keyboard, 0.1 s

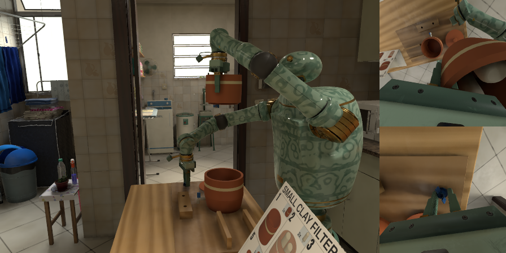R -25 516 1249, -1 100 0, -32 0 95, 24. L 121 49 1136, -2 100 -5, 41 5 91, 10. Base. Camera 540, 0 18 98, 100 2 0

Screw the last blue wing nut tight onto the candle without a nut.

R> s1 z18 L> x10
